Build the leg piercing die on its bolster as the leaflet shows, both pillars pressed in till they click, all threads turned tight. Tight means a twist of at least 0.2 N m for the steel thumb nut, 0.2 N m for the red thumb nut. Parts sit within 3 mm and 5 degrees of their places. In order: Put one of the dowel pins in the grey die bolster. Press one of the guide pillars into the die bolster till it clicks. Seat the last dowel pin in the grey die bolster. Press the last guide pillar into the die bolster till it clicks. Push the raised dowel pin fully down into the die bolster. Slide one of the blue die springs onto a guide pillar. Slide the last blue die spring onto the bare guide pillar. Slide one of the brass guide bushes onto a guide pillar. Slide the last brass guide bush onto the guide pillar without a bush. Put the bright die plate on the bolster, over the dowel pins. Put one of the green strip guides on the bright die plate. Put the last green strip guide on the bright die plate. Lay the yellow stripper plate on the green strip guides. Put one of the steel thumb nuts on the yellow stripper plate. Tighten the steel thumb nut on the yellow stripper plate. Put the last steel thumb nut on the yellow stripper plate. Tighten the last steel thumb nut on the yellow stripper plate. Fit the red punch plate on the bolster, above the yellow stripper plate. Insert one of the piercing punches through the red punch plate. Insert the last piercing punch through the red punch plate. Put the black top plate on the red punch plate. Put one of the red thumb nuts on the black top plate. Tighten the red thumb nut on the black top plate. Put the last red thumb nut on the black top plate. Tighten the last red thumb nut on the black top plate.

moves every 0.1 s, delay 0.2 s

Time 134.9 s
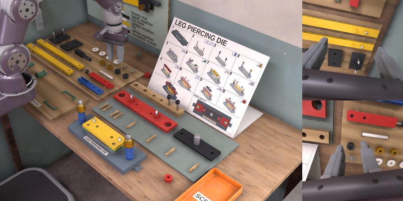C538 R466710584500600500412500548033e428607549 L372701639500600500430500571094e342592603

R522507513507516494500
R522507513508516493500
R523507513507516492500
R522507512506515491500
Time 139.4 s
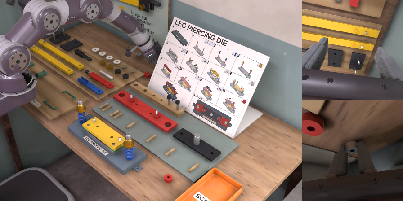C538 R513734605551586503493500600023e442645564 L372701639500600500430500571094e342592603

R484482492
R483485491
R484490489499497502500
R484493486499494505500
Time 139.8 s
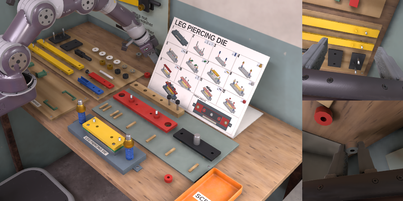C538 R509726603552586504493500600023e438636562 L372701639500600500430500571094e342592603

R479494479499491509500
R474492472498488511500
R473491468497486512500
R474491467496486512500
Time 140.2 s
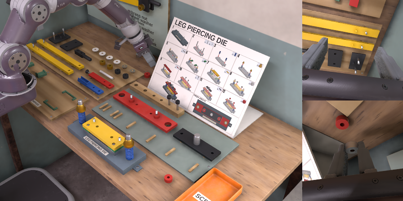C538 R501723597545589507485500599023e436626558 L372701639500600500430500571094e342592603

R476491465495487512500
R477491464495486512500
R478491463495486512500
R479491462494486512500
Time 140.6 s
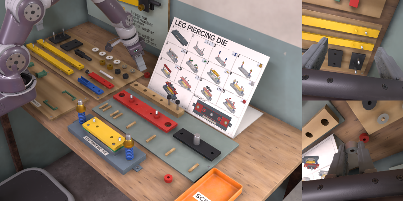C538 R489719583527596510465501594023e435614549 L372701639500600500430500571094e342592603

R481492461493486511500
R483492459493486510500
R484491456494485508500
R486491454495484505500
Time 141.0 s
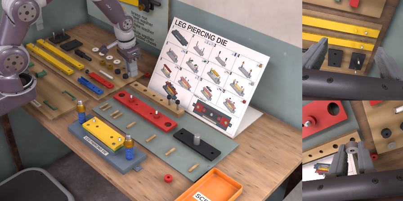C538 R480716567509599506445500584023e435607540 L372701639500600500430500571094e342592603

R488491451497483503500
R490491449499483501500
R492492449500483499500
R493493451501483498500
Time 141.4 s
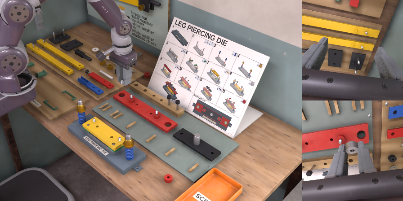C538 R474712547500600501427500568023e432602530 L372701639500600500430500571094e342592603

R496494456505484497500
R498495459508485496500
R499496460510486495500
R499497461510486496500
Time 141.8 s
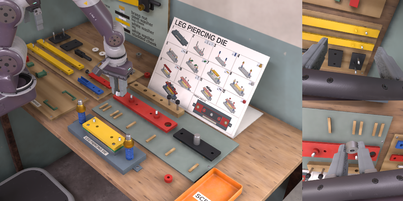C538 R471709527503600506412500548023e428597518 L372701639500600500430500571094e342592603

R500498461510486496500
R501498462511486497500
R502500462512486498500
R502502462512486498500
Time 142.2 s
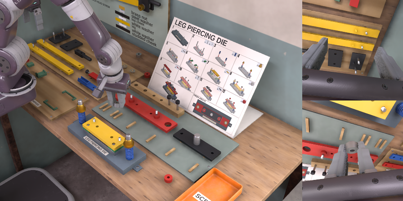C538 R471708509507597523404500527023e426598505 L372701639500600500430500571094e342592603

R503506463511487498500
R504509466510487499500
R502512476509489500500
R501513486507492500500
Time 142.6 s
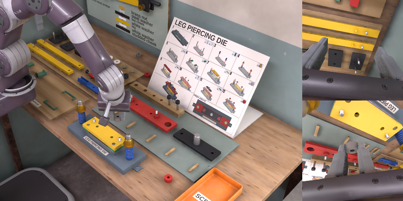C538 R472709493503591541400500506023e431605490 L372701639500600500430500571094e342592603

R500510493503495500500
hold
hold
hold
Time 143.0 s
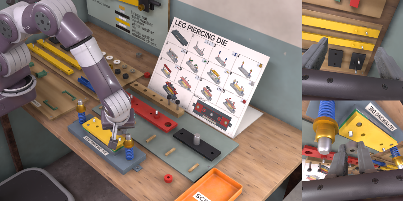C538 R473715485496586551400500493023e438613480 L372701639500600500430500571094e342592603

hold
hold
R499506501501500500500
R499511501
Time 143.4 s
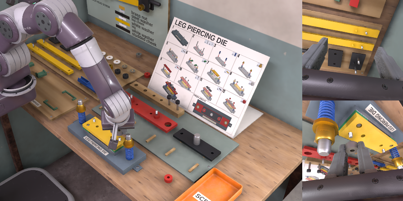C538 R473715485496586550400500493023e438612480 L372701639500600500430500571094e342592603

R499511500
R499509500
hold
Re506498496
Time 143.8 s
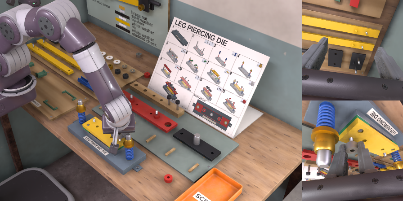C538 R473719485496586551400500493023e440615479 L372701639500600500430500571094e342592603

Re505497497 Le500501500
hold
hold
R499501500500500500513
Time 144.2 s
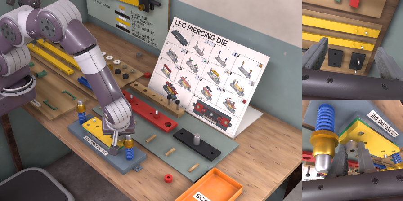C538 R473720485496586551400500493023e441615478 L372701639500600500430500571094e342592603

hold
hold
hold
R499499500499500500500
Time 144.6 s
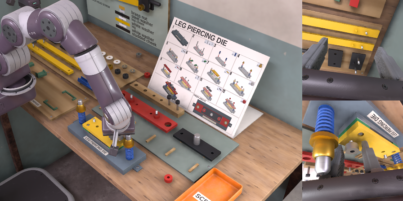C538 R473720485496586552400500493036e441615478 L372701639500600500430500571094e342592603

R499500500492500499500
R499501499486500499500
R499500499483500499500
R499500499482500498500
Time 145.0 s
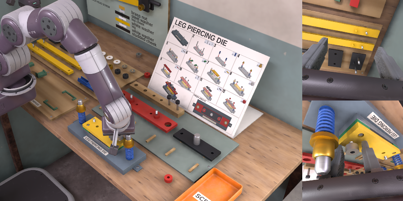C538 R473721485497588547400500493036e441614479 L372701639500600500430500571094e342592603

R499500498482500498500
R499499497482500499500
R499499498483500499500
R499499499484500498500
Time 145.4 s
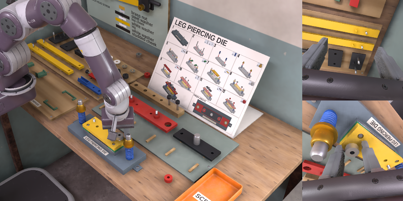C538 R473721484499598522400500493036e440608488 L372701639500600500430500571094e342592603

R500499499490500499500
hold
hold
hold
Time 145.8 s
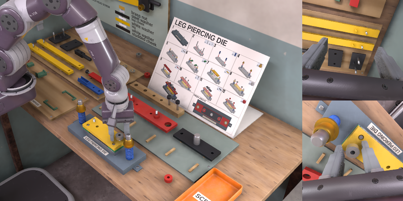C538 R473721483500600501400500493036e439605495 L372701639500600500430500571094e342592603

hold
R498499501
hold
R498499501
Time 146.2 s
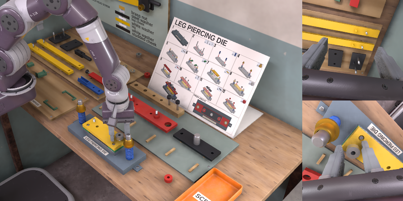C538 R473722483500600500400500494036e439605495 L372701639500600500430500571094e342592603

hold
hold
hold
R499499500500511499464
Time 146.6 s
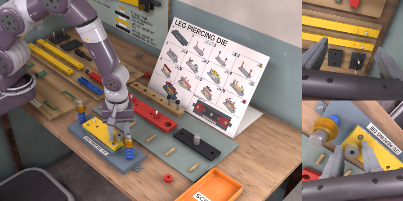C538 R473722483500600500400500494036e439605495 L372701639500600500430500571094e342592603

R499499500500524499500
R499499500499537500500
R498499500500547501500
R498499500500550500500
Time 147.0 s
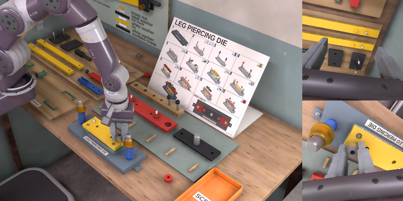C538 R473722483501600500402500519023e439605495 L372701639500600500430500571094e342592603

R498499500500551500500
R498499500500551500500
R498499500500551500500
R498499500500551500500
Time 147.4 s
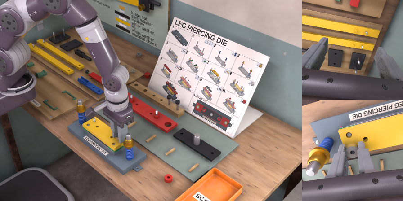C538 R473722483501600500442500582023e439605495 L372701639500600500430500571094e342592603

R498499500500551501500
R498499501500551501500
R498499501500551500500
R498499501500551500500
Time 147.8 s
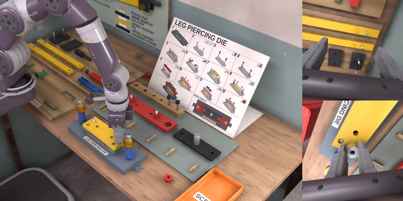C538 R473722483500600500517500599023e439605495 L372701639500600500430500571094e342592603

R498499501500551501500
R498500501500551500500
R498500501500550500500
R498500501500551501500
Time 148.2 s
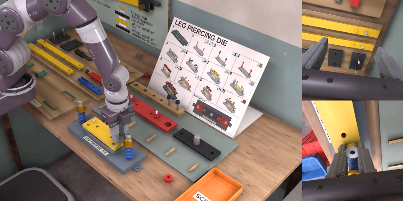C538 R473722483500600500581500558023e439605495 L372701639500600500430500571094e342592603

R498500501500551501500
R498500501500551500500
R498500501500551500500
R499500501500551501500
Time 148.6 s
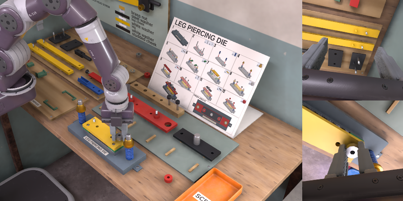C538 R473722483501600500599499484023e439605495 L372701639500600500430500571094e342592603

R499500501500551501500
R499500501500551500500
R499500501500551500500
R499500501500551500500
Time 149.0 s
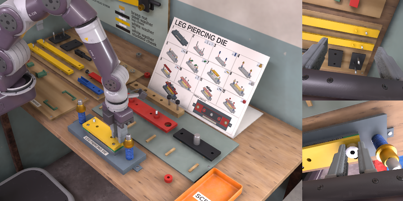C538 R473722483500600500559500419023e439605495 L372701639500600500430500571094e342592603

R499500501500547500500
R499500501500529500500
R499500501500510500500
hold
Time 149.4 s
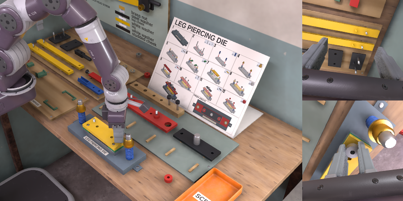C538 R473722483500600500492500400023e439605495 L372701639500600500430500571094e342592603

hold
R499500501500488500511
R499500501500474500500
R500499500500461500500
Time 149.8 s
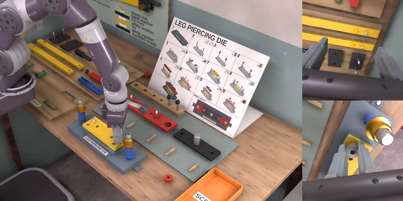C538 R473722483500600500490500401024e439605495 L372701639500600500430500571094e342592603

R499499500500452500500
R499499500500449500500
R499499500500448500500
R499499500501447500500
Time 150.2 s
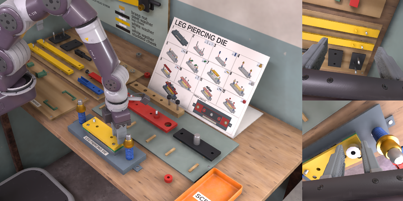C538 R473722484500600500550500413034e439605496 L372701639500600500430500571094e342592603

R499499500501447500500
R499499500500448500500
R499499500500448500500
R499499500500447500500
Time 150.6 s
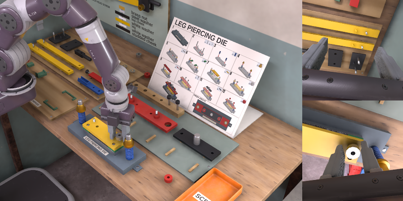C538 R473722483500600500597500476034e439605495 L372701639500600500430500571094e342592603

R499499500500447500500
R499499500501448500500
R499499500501448500500
R499499500500447500500
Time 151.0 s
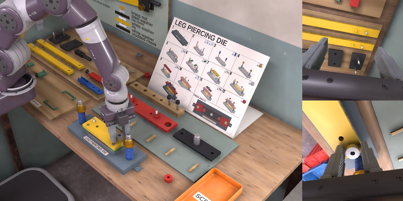C538 R473722483500600500584500554034e439605496 L372701639500600500430500571094e342592603

R499499500500447500500
R499499500500448500500
R499499500500448500500
R499499500500448500500
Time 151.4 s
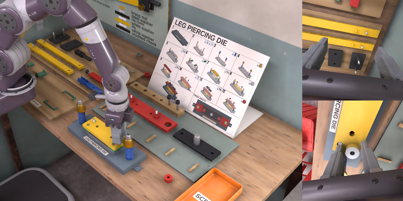C538 R473722483500600500519500598034e439605495 L372701639500600500430500571094e342592603

R499499500500447500500
R499499500501447500500
R499499500501448500500
R499499500500448499500
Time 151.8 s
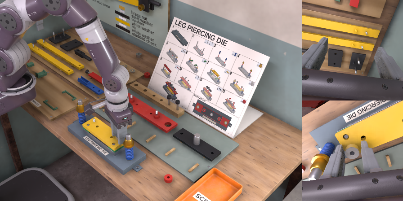C538 R473722483500600500443500582034e439606496 L372701639500600500430500571094e342592603

R499498500500447499500
R499498500500447500500
R499499500500448500500
R499500500500448500500
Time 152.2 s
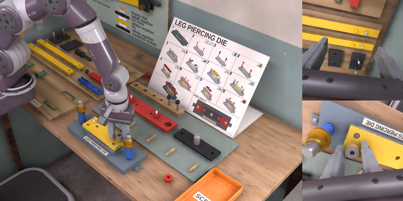C538 R473722483500600500401500515034e438605495 L372701639500600500430500571094e342592603

R499499500500447500500
R499499500501447500500
R499499500501451499500
R499499500500470499500
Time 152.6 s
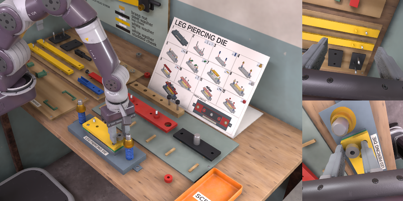C538 R473722483500600500421500439034e439606496 L372701639500600500430500571094e342592603

hold
R498499500500499500500
hold
R499499500
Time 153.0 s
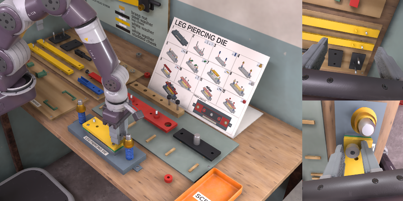C538 R473722483500600500448500414034e438606496 L372701639500600500430500571094e342592603

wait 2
R499499500500512500466
R499499500500525500500
R499499500500538500500
R499499500500547500500
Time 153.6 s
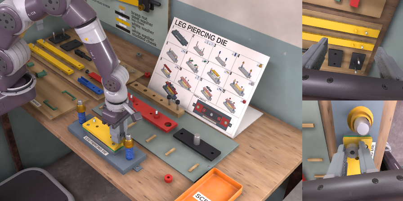C538 R473722483500600500438500422025e438606495 L372701639500600500430500571094e342592603

R499499500500551500500
R499499500499553500500
R498499500499553500500
R498499500500553500500
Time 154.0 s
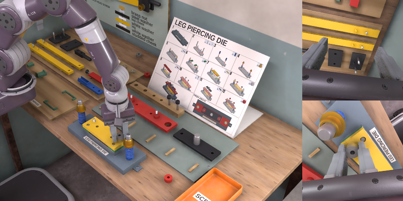C538 R473722484500600500402500482024e438606495 L372701639500600500430500571094e342592603

R498499500500553500500
R498499500500552500500
R498499500500552500500
R497499500500553500500
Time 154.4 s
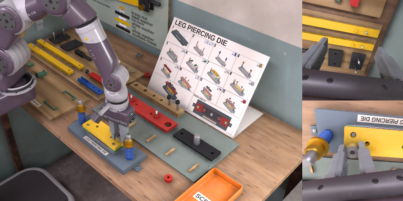C538 R473722483500600500419500559024e438606496 L372701639500600500430500571094e342592603

R497499500500553500500
R497499500500553500500
R497499500500553500500
R497499501500552500500
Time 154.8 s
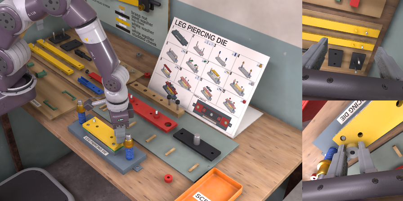C538 R473722483500600500487500599024e438606496 L372701639500600500430500571094e342592603

R497499501500552500500
R497499501500553501500
R497499501500553501500
R497499501500553500500
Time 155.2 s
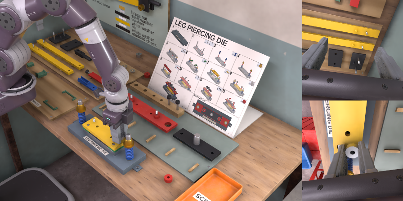C538 R473722483501600500563500578024e438606496 L372701639500600500430500571094e342592603

R498499501500552500500
R498499501500552500500
R498499501500553500500
R498499501500553500500
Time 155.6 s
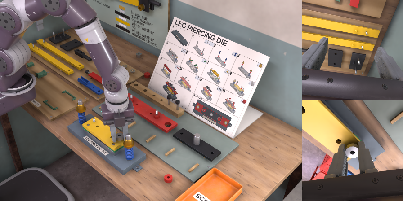C538 R473722483500600500600500509024e438606496 L372701639500600500430500571094e342592603

R498499501500553500500e503498499 Le500501500
R498499501500553500500
R498499501500552500500
R499499501500552500500
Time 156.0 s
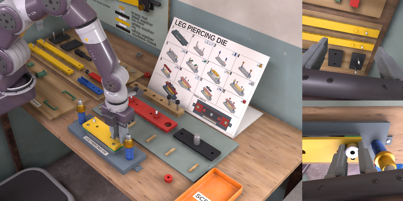C538 R473722483500600500575500434024e439606495 L372701639500600500430500571094e342592603

R499499501500553500500
R499499501500549500500
R499499501500530500500
R499499501500511500500
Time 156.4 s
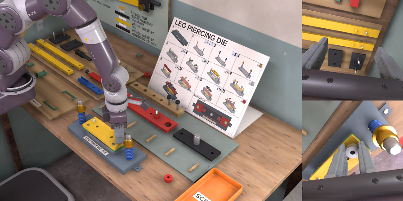C538 R473722483500600500505500400024e439605495 L372701639500600500430500571094e342592603

hold
hold
R499499501500488500510
R499499501500474500500
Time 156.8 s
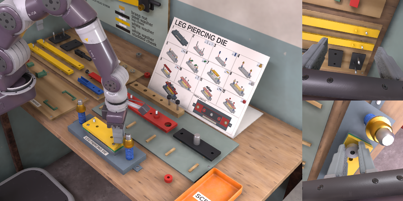C538 R473722483500600500487500401024e439605495 L372701639500600500430500571094e342592603

R499499500500462500500
R499499500500452500500
R499499500500448500500
R499499500500448500500
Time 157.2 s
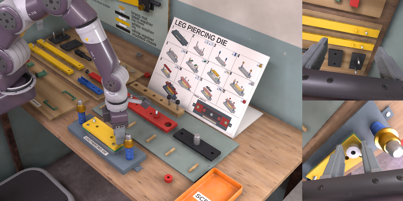C538 R473722484500600500531500405034e439605495 L372701639500600500430500571094e342592603

R499499500501448500500
R499499500501447500500
R499499500500447500500
R499499500500447500500
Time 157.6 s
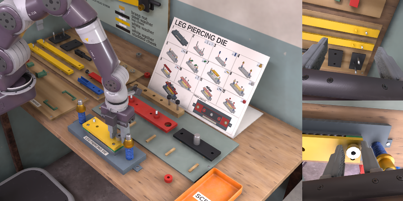C538 R473722484500600500590500457034e439606495 L372701639500600500430500571094e342592603

R499499500500448500500
R499499500500448500500
R499499500501447500500
R499499500501447500500
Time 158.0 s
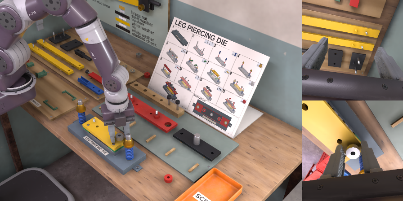C538 R473722483500600500594500535034e439606496 L372701639500600500430500571094e342592603

R499499500500448500500
R499499500500448500500
R499499500500447500500
R499499500500447500500
